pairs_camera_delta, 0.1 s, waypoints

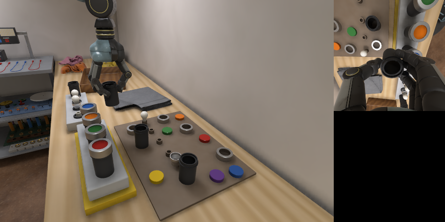R -208 -86 705, -3 89 45, -90 18 -40, 45, tips 0 -29 174, 30 21 176, 0 39 179, -30 22 176. Camera 1279, 2 -89 -46

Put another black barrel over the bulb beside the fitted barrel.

position x=-90 y=-34 z=+84 rotation rx=+0.8 ry=+0.3 rz=-0.3 grip=-14 thumb thumb_x=+0 thumb_y=+30 thumb_z=-12 index index_x=+0 index_y=-10 index_z=-4 middle middle_x=+0 middle_y=-32 middle_z=-9 ring ring_x=+0 ring_y=-12 ring_z=-4
